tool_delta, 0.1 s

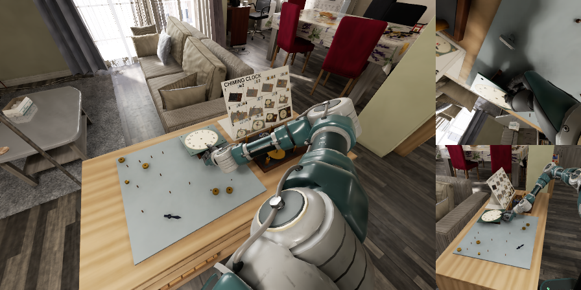R -45 576 527, -47 6 88, 4 100 -5, 0, tips 16 51 121, 23 64 124, 6 64 123, -10 40 59, -21 40 53. Base. Head -49 47. Camera 645, 0 73 68, 100 0 0

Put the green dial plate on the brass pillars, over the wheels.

R500499499501500500500t503520488i499487496m499490496r500501499l500501499 E501500
